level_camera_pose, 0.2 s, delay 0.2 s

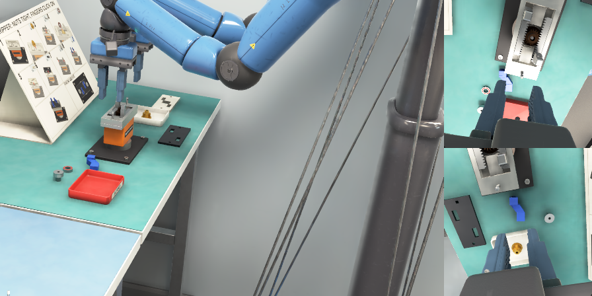R -171 527 1632, 0 100 0, -98 0 18, 25. L -193 521 1458, 0 100 0, 99 0 -12, 30. Base. Camera 1541, 5 39 92, 99 -12 0
R457632658500600500402500518025 L452630614500600500599500488030 B500500500

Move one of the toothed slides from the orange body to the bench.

L458634622500600500598500482030
